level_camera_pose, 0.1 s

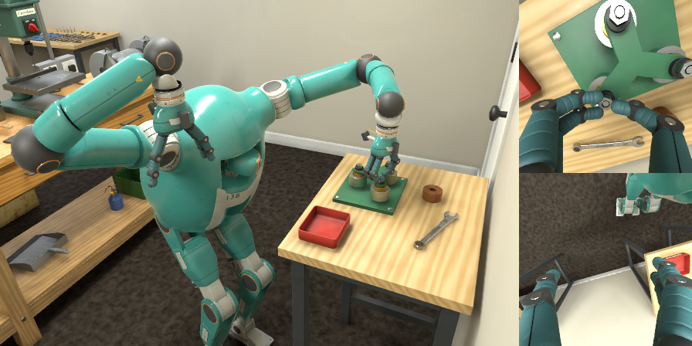R -191 430 789, 0 100 0, 68 0 73, 126, tips 0 -75 146, 12 74 147, -12 74 147. L 328 656 1067, -1 100 1, 83 0 56, 9, tips 0 15 129, 12 -11 131, -12 -10 130. Base. Camera 1591, -3 50 87, 100 5 0
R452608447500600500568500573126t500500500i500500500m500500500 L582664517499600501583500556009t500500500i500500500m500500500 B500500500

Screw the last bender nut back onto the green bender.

L582664517499600502600501508000t500494497i500508496m500506497
